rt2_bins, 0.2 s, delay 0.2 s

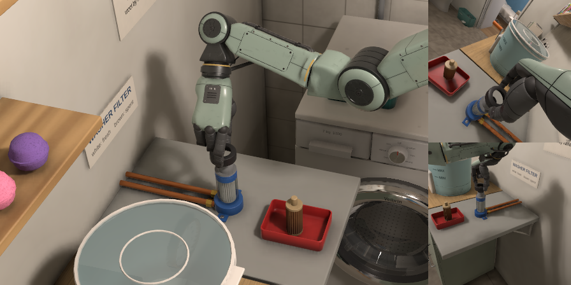R 682 -10 175, 0 1 -100, -16 99 1, 34, tips 19 21 148, 19 92 150, 8 54 76, -13 52 67. Base. Camera 191 1058 1198, 33 -69 -65, -93 -37 -8

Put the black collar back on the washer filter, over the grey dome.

0 128 128 127 128 128 129 214 128 128 128 128 128 128 128 128 128 128 128 128 128 128 128
